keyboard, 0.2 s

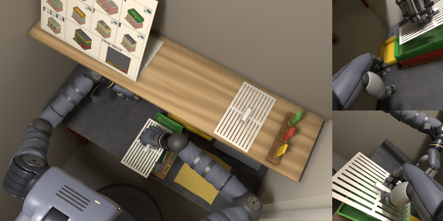R -42 1215 296, -6 100 0, -86 -5 50, 9, tips 16 34 124, 22 58 125, 4 58 125, -13 52 121, -27 53 110. L -120 1233 507, 17 98 -3, -97 17 17, 34, tips 15 -22 125, 21 -71 125, 4 -71 125, -12 -72 121, -27 -73 110. Base. Camera 2115, 2 94 35, 100 -3 0

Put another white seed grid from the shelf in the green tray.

R> d19 f18 w23 l2 x9
